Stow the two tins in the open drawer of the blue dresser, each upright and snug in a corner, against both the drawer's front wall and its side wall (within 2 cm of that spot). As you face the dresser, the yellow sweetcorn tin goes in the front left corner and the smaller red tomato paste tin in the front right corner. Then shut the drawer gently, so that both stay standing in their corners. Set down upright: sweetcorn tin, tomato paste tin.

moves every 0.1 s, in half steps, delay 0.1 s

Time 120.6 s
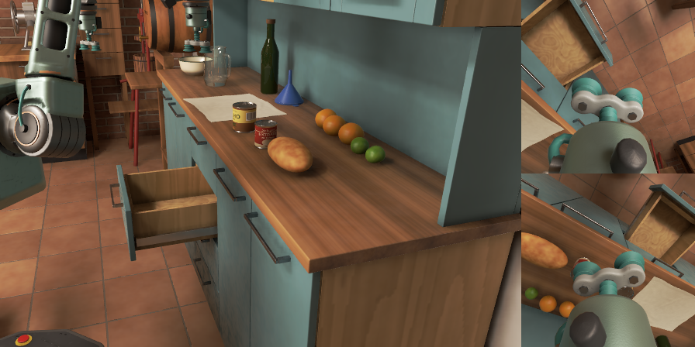C523 R461541548500600500410500543040e404486502 L364553626499600500409500542040e316494559

hold
R500506500 L500506500
R500518500e500518502 L500518500e500518500
R500534500e500536500 L500536500e500536500
R500546500e498546500 L500546500e500544500
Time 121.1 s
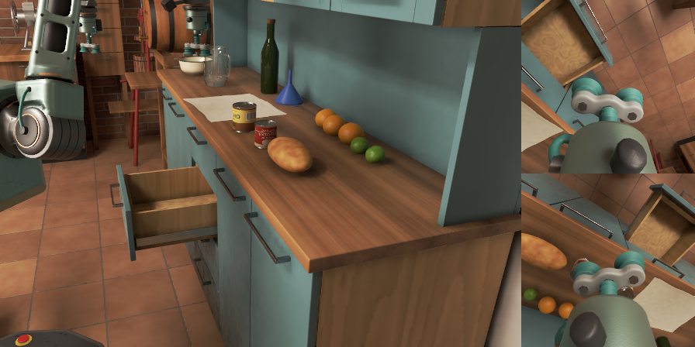C523 R461544548500600501410500543040e404488503 L364556626499600500409500542040e316495559

R500548500e496544502 L500546500e500542500
R500540500e500540498 L500538500e500540500
R498524498e506532492 L500524498e500534498
R500508498
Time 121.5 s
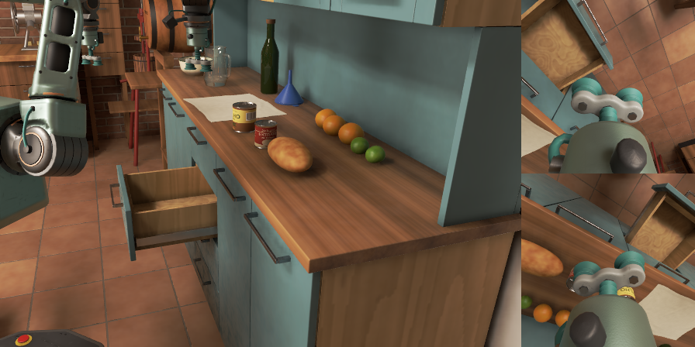C523 R461553548500600500410500543040e404499502 L364566626499600500409500542040e316506559

hold
hold
hold
hold
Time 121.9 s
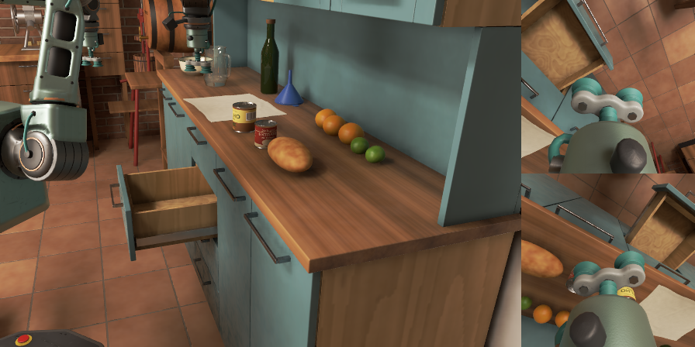C523 R461553548500600501410500543040e404499502 L364565626499600500409500542040e316507559

R504504508500502500500
R510506518500504500500e516500502
R521514536500506500500e532504503
R529520552500510500500
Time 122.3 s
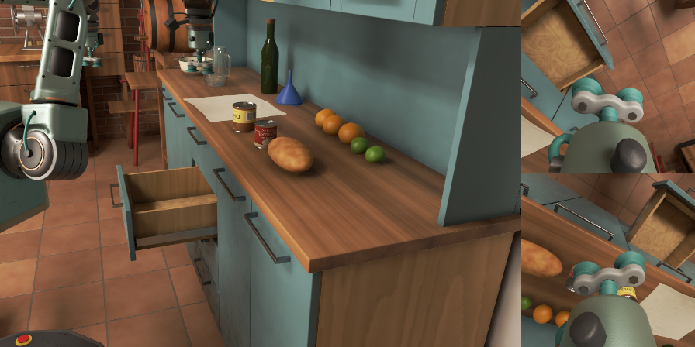C523 R464555552500600500411500545040e408499502 L364565626500600500409500542040e316506559

R539528567500514500500
R547532581500516500500 L500500502
R551534587500516498500
R552534589500516498500
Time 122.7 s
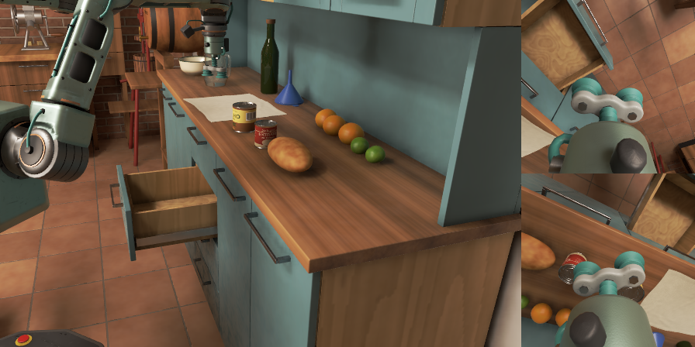C523 R473561568500600500416500555040e425507509 L364565626499600500409500542040e316506559

R550536589502518500500
R550538589502518500500
R547542585502518498500
R545548581502516498500
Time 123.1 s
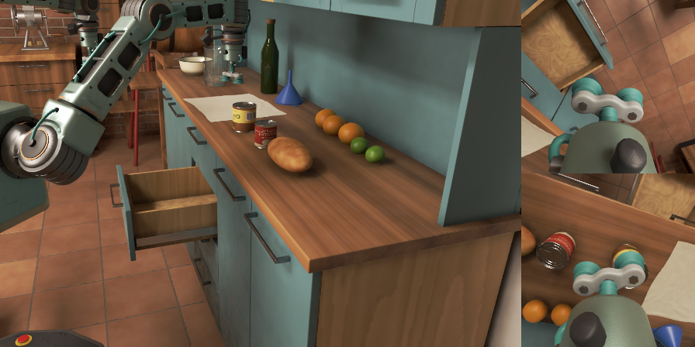C523 R484569586499600500424500565040e442523519 L364565626499600500409500542040e316506559

R537548569502512498500
R529546554502508498500
R519534534500506498500
R510522520500504500500
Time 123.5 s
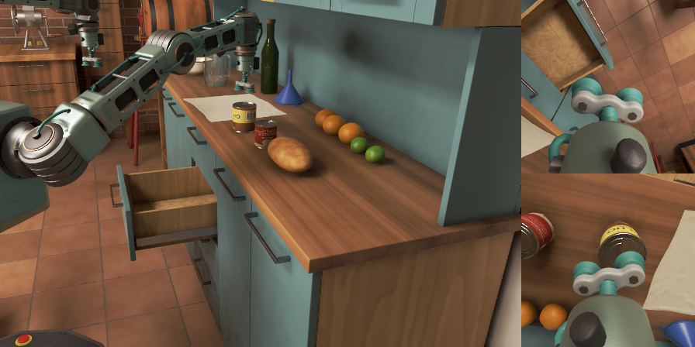C523 R491579597500600499429500571040e448541528 L364566627499600500409500542040e316506559

R504510510
hold
hold
hold
R502506498500500498460
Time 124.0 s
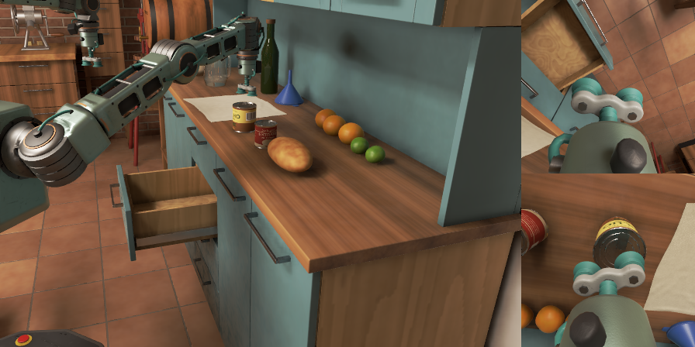C523 R492580598500600500430500571040e449544529 L364565626499600500409500542040e316506559

R504516498
R508524498502500500500
R510530498
R508528498e506508500
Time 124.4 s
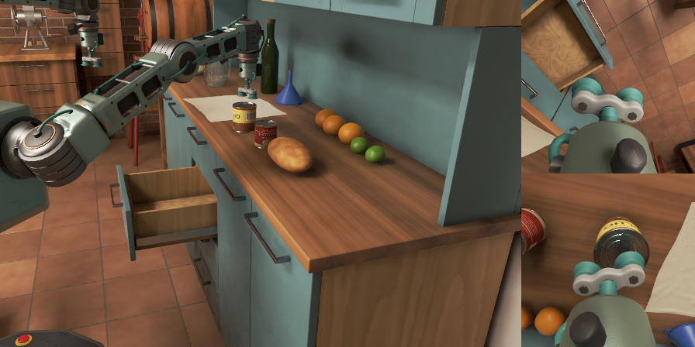C523 R493584598500600500430500571000e449544529 L364565626499600500409500542040e316506559

R504526498e504506500
R502520498e502504500
R500516500e500502502
Re500500502
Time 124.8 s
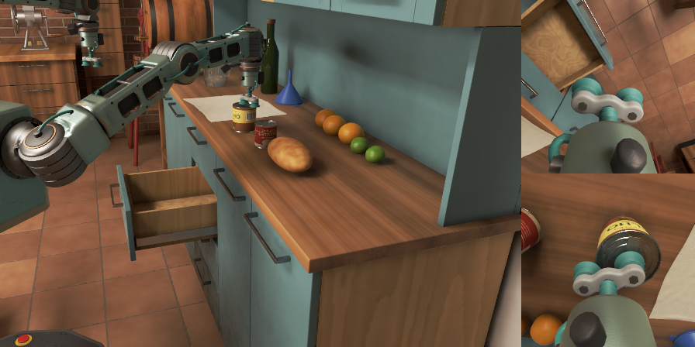C523 R494589597500600500430500571000e450545529 L364565626499600500409500542040e316507559

hold
hold
hold
hold
Re486486502
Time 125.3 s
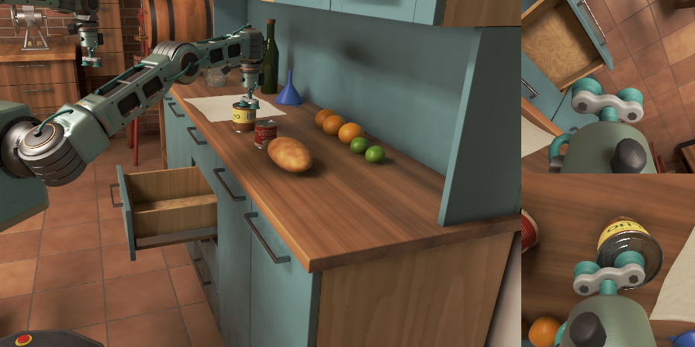C523 R494589597499600501430498571000e450545529 L364565626499600500409500542040e316506559

Re476472502
R498504500e474472502
Re476476502
hold
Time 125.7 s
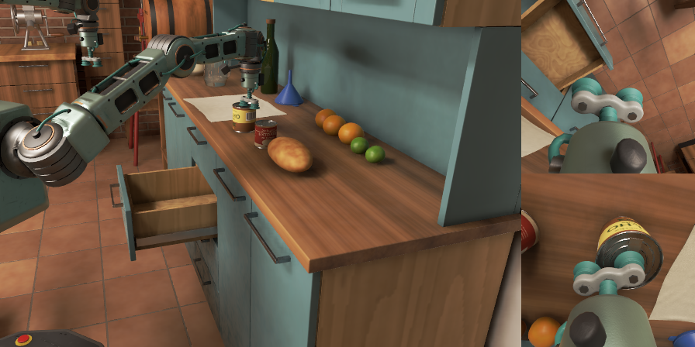C523 R494589597499600502430498571000e446539528 L364565626499600500409500542040e316507559

Re480490506
hold
Re482500512
R500502500
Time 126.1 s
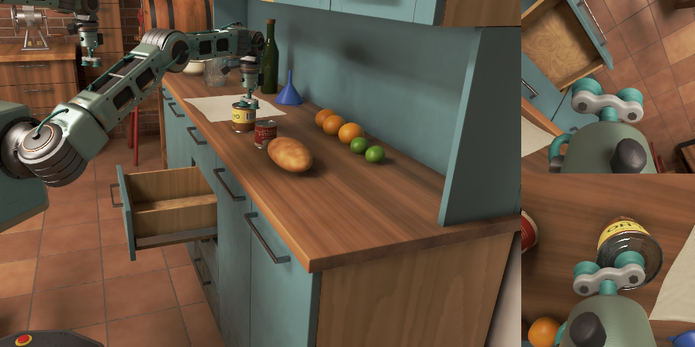C523 R494589597499600502430498571000e444538529 L364565626499600500409500542040e316507559

R498494500
R496484500
R484466500e480490504
R468452499500502496500
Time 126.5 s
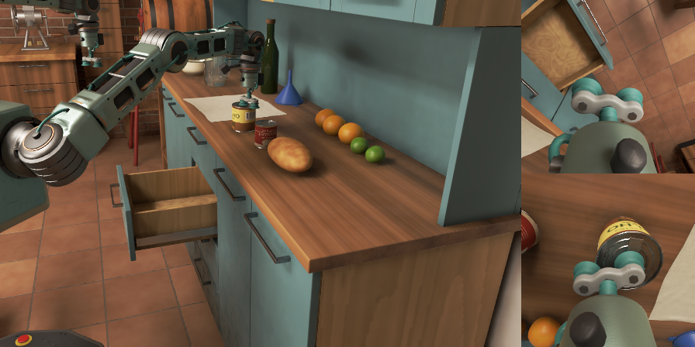C523 R493588597499600501430498571000e442537530 L365566627499600500409500542040e316506559

R440458497498504496500
R416478497496508496500
R400494498496508498500
R392498498498508498500
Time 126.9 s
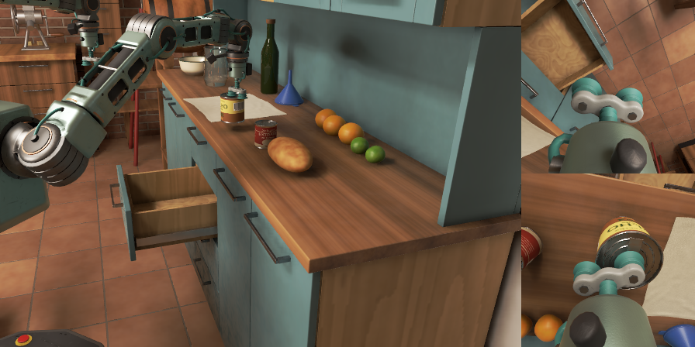C523 R479582598500600502433499574000e433525526 L364565626499600500409500542040e316506559

R390496496498510498500
R390496496496510498500
R390500498496510498500
R390504500496508498500
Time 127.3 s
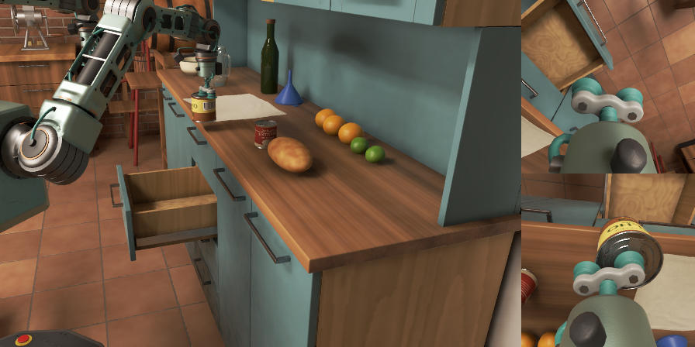C523 R456581598500600502438499579000e424516522 L364565626499600500409500542040e316507559

R394516500496510498500
R398530500498510498500
R408550502498512498500
R420566501496510498500
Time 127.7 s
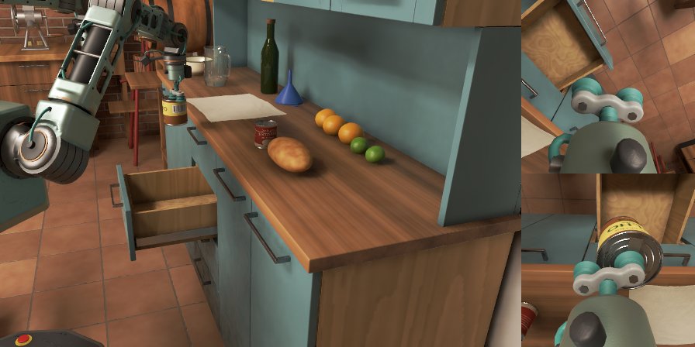C523 R433587599501600502444499583000e418514521 L364565626499600500409500542040e316506559

R438584503496510500500
R456596505498510500500
R470604505498508500500
R480604504498508498500
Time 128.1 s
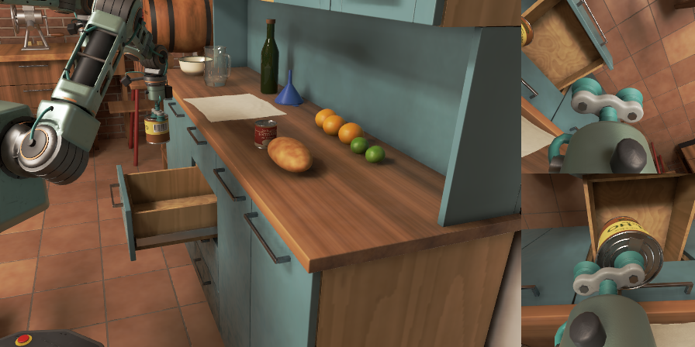C523 R422603600500600501450499587000e419518526 L364565627499600500409500542040e316506559

R484606504498508498500
R484606504496508498500
R486606504496508498500
R490606504498508500500
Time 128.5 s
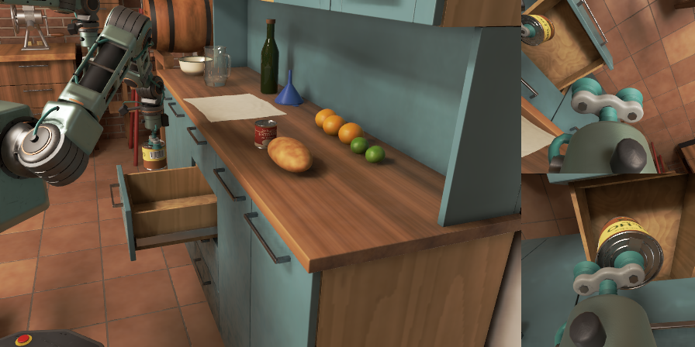C523 R417626601501600501456499590000e421529535 L364565626499600500409500542040e316506559

R492606504
R494608502
R496606502498500498500
R498606500
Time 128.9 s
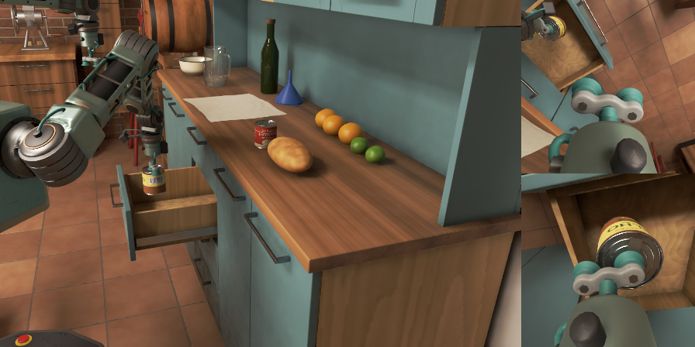C523 R415653602500600501459499591000e422548545 L364565627499600500409500542040e316506559

R500598500
R502586500
R502566500
R502550500
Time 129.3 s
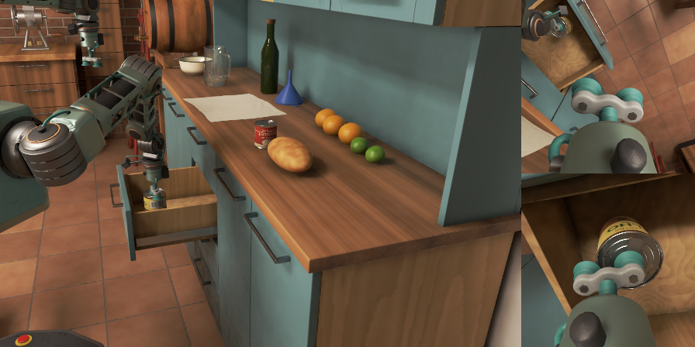C523 R415671602500600501459499591000e422560549 L364566627499600500409500542040e316506559

R502540500
R500536500
R500528498
R500520498
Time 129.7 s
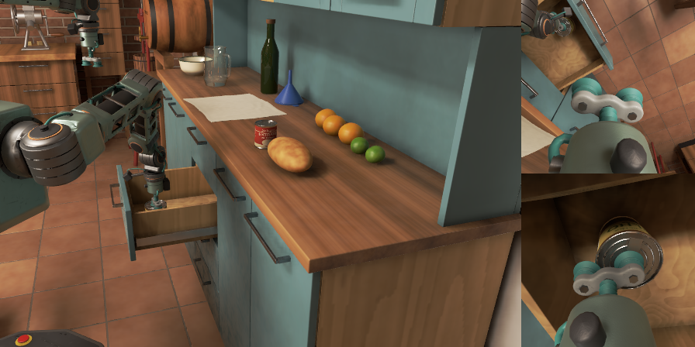C523 R415682602500600501459499591000e421570551 L364566627499600500409500542040e316506559

R500510500
hold
hold
R500502498496500498530
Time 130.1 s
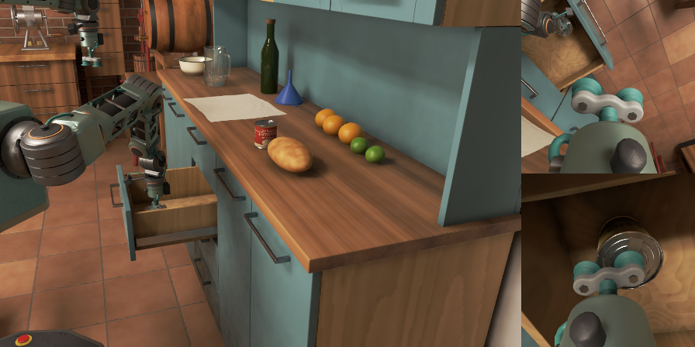C523 R415684602500600501459499591000e421571551 L364565626499600500409500542040e316506559

hold
hold
hold
hold
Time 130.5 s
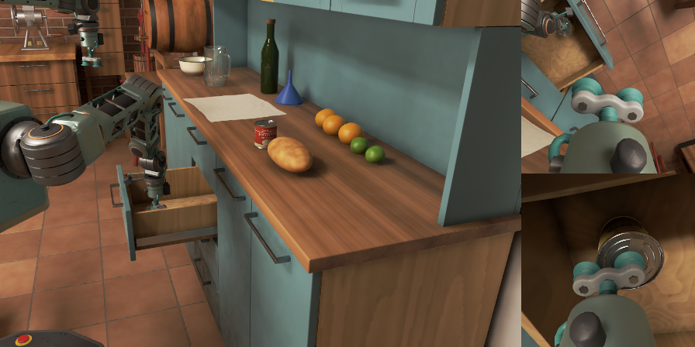C523 R415685602500600500459500591040e421572551 L364565626499600500409500542040e316506559

R502492500
R502480500
R502460502
R502440504
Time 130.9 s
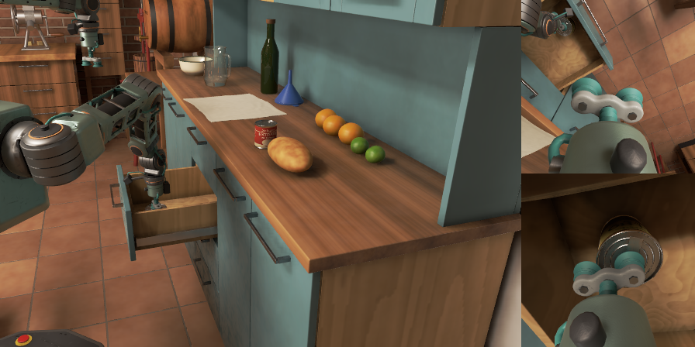C523 R415682602501600500459501591040e421568551 L364565626499600500409500542040e316506559

R506418504
R508404502
R512396494 L504506496
R516396488 L510516494500504500500
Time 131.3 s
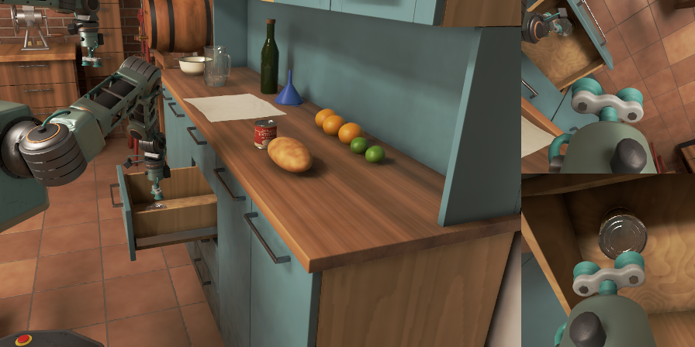C523 R417663603501600500459500591040e423552547 L364566626499600500409500542040e316507559

R522400478498490500500 L522534490500508500500
R527402470498478500500 L534552485502510498500
R533406463498474500500 L544570481502512498500
R535408459498476500500 L552580475502514498500
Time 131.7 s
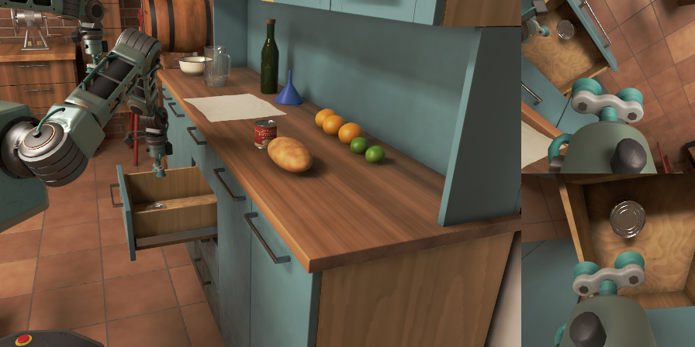C523 R421644598501600500452500588040e425539540 L369573624500600500412500547040e318508559

R535408457498478500500e519430440 L556588475502516498500
R535408455498478500500 L558590473502518498500
R537410457498478500500 L556590473502518498500
R537410457498478500500 L556588473504516498500
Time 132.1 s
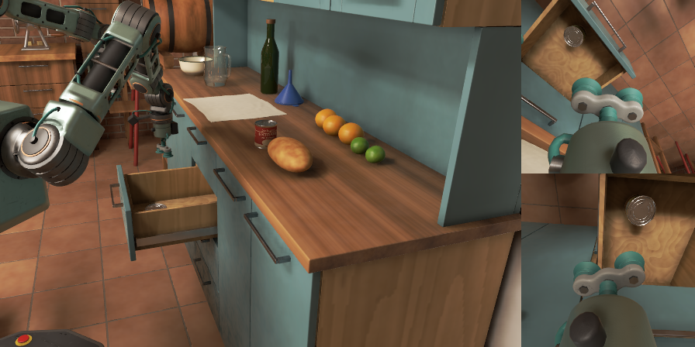C523 R428624589501600500438500578040e428523527 L380591619501600501418500557040e326513561

R541410457498476500500 L558590475504516496500
R547414457498474500500 L556588475502516496500
R557418459498474500500 L556590475502516498500
R565424461498472500500 L558590475502518498500e542554517
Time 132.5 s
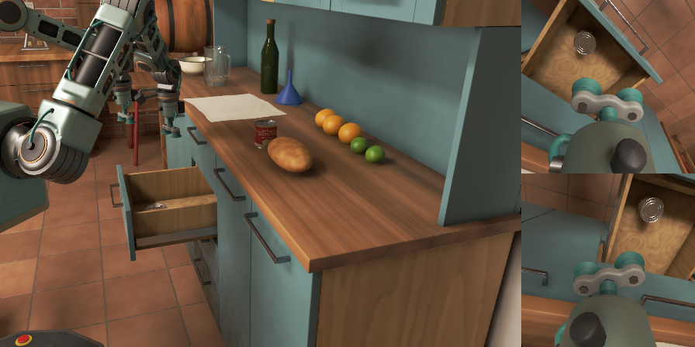C523 R438603579501600501423500564040e428508509 L394613613503600503426500568040e339524564

R573432465498474500500 L558592473502518496500e536560525
R581440467498478500500 L556592475504518496500e534566525
R590454472498482500500 L550592479504520498500e534570521
R596462476498484500500 L546596481504522498500e532578523
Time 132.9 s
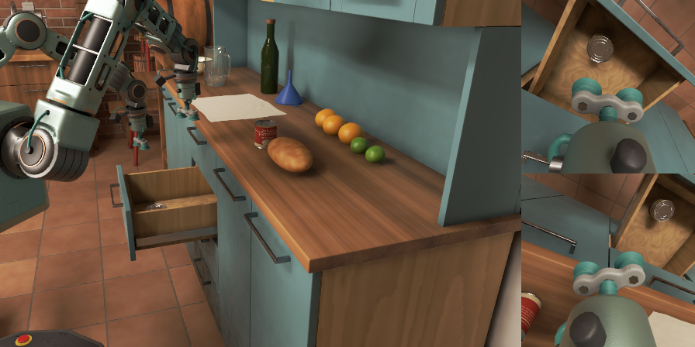C523 R454589571501600500413501549040e429504501 L406633607505600504436500577040e347539569

R602474480498486500500 L538602483502514498500e528582522
R604484484500488500500 L530604487502506498500e532588515
R604492486500488498500 L524604492e524592516
R606500488500488498500 L518606494
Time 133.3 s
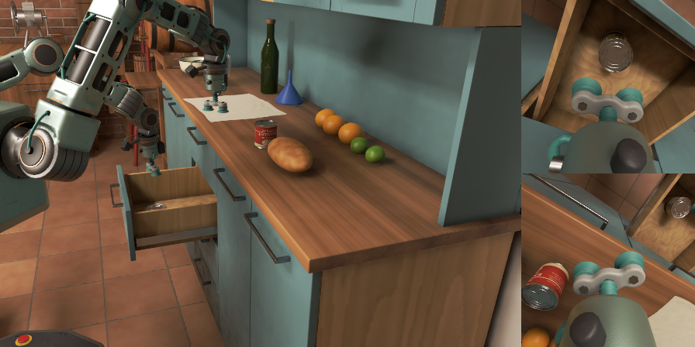C523 R476584566501600500408501540040e434507502 L413654604506600504444500583040e353558573

R606504492500488500500 L508598496
R604504494500488500500 L504584500e510578506
R594504494500490498500 L500558500e500560510
R576504495500492498500 L498536500500498500500
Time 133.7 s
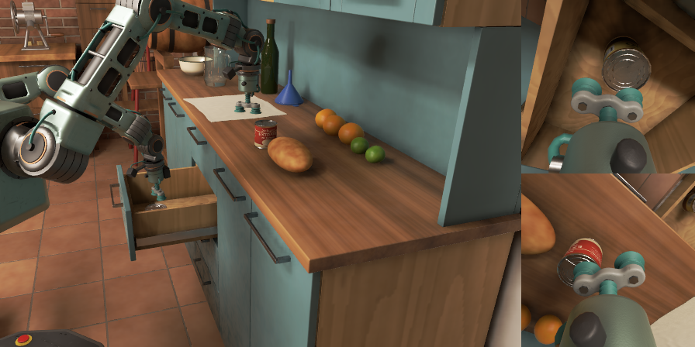C523 R499585564501600500405501532040e443515507 L416674602506600504444500583040e356574574

R554502495500494498500 L498518500
R534502497500496498500
R516500500
R504500500
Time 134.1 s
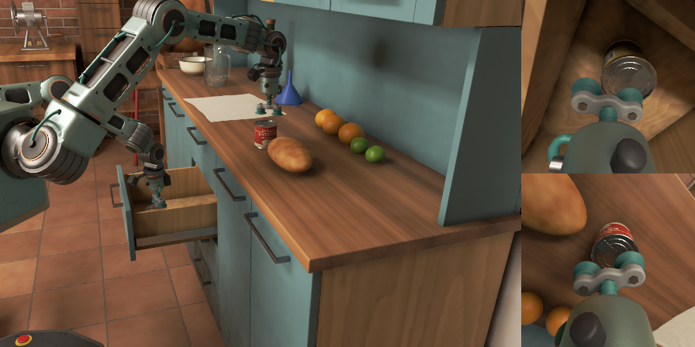C523 R509586563501600499404502528040e447519509 L415677602506600504443500582040e356577574

R500500500500500500500
hold
R500500500500500500460 L500500500500500500460
R502504500 L498508500
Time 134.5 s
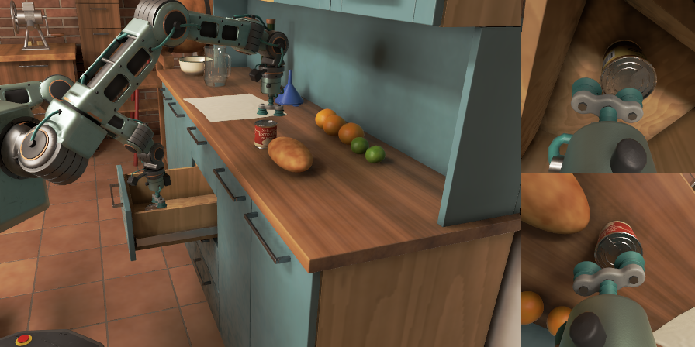C523 R510586563501600499404502528040e447520509 L415677602506600504443500582040e356577574

R504508500502500502500 L496518500
R508518500 L494526500
R512524500502498502500 L496530500
R508526500 L496528500
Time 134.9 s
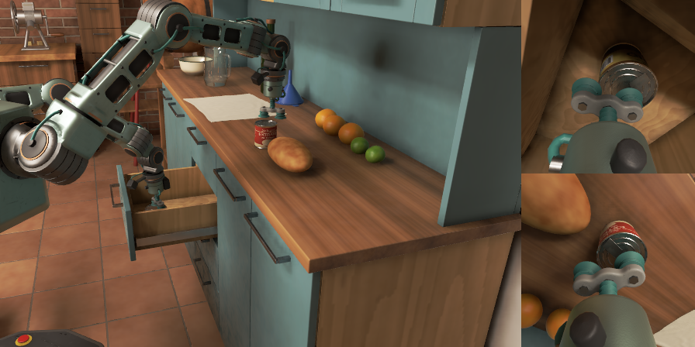C523 R511589563501600500404501527000e449521509 L414682603506600504443500582000e356579574

R504524500 L498522500
R500518500 L498512500
R498514500
R500514502
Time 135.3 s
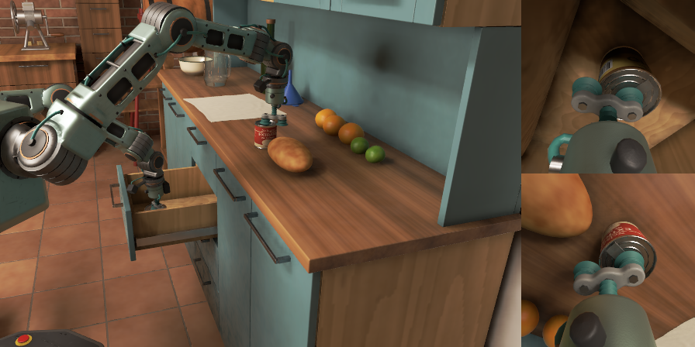C523 R512592562499600501404499527000e451523509 L414684602505600505443499582000e357583573

hold
R500512502498500498500
hold
L500508502
R500504502 L500506502498498496500
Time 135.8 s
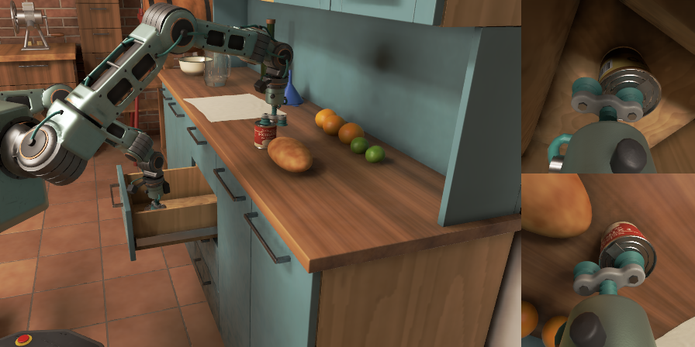C523 R512593562499600501404498527000e451523509 L414684602505600505443499582000e357583573

R498492502 L498504502498494496500
R488472504 L498498504498486498500
R476450506500500496500 L496492508496478498500
R450454511500494494500 L492484514496472496500
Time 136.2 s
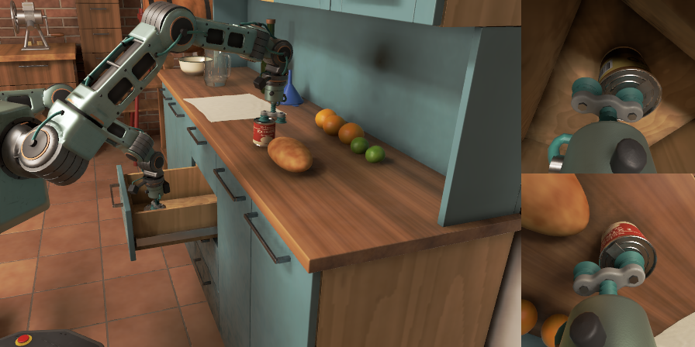C523 R510588563498600501404497527000e449521508 L414684603504600505435499576000e356583574

R426474517500486494500 L488478518496470496500
R408490524498482494500 L479480536496480496500
R398498526498482496500 L467488561496490496500
R394500528498482496500 L457496581496496496500
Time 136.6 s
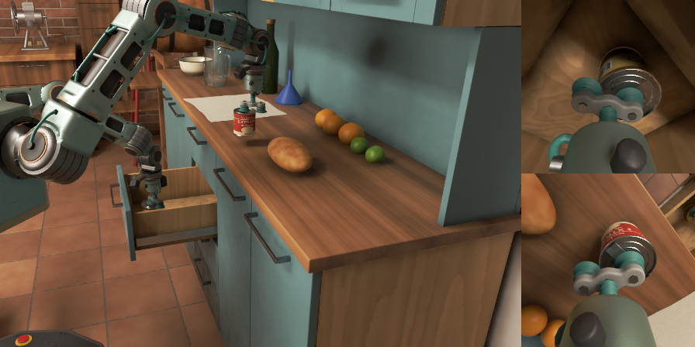C523 R494585568499600501401498517000e442515507 L410681609505600505425500566000e354581576

R392498528500482494500 L453500587
R392498528500482494500 L451500589498500496500
R392498528500482496500 L452498591
R394498528500482496500 L455500583
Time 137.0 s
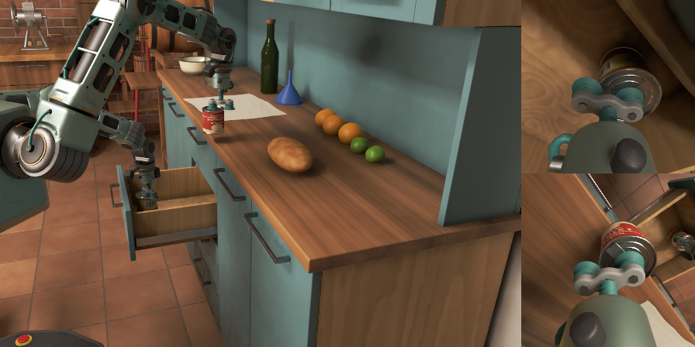C523 R471585575499600501400499503000e431508506 L401681628505600504424501565000e348585582

R394500528498482496500 L463500569
R394504528500482496500 L469504549
R394512530500480496500 L471508530
R400526530500478496500 L478512516
